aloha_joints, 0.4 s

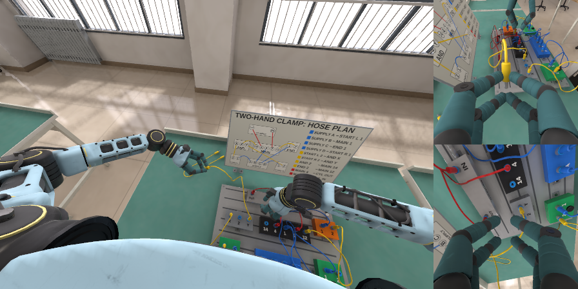R joints 53 63 -91 135 53 -70 -82, 300 -156 194, 5 15 -99, -93 37 1, 13, tips 19 -15 131, 19 14 131, -19 15 131, -19 -15 131. L joints 45 62 -76 98 131 -52 -5, 390 122 228, -11 -84 -53, -99 14 0, 5, tips 18 11 131, 19 -10 131, -19 -4 130, -19 6 130. Torso joints 901. Base. Camera 125 14 780, 58 11 -81, 18 -98 0
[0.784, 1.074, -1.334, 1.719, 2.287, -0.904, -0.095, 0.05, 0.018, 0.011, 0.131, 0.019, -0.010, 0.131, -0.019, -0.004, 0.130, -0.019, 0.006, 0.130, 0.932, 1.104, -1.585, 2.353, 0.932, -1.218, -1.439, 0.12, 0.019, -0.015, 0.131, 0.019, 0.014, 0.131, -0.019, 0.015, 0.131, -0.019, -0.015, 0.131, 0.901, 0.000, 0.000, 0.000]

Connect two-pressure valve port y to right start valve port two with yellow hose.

[0.784, 1.074, -1.334, 1.719, 2.287, -0.904, -0.096, 0.00, 0.018, -0.005, 0.123, 0.022, 0.019, 0.112, -0.019, 0.018, 0.114, -0.019, -0.019, 0.115, 0.911, 0.991, -1.452, 2.334, 0.979, -1.476, -0.675, 0.12, 0.019, -0.015, 0.131, 0.019, 0.015, 0.130, -0.019, 0.015, 0.132, -0.019, -0.015, 0.131, 0.901, 0.000, 0.000, 0.000]
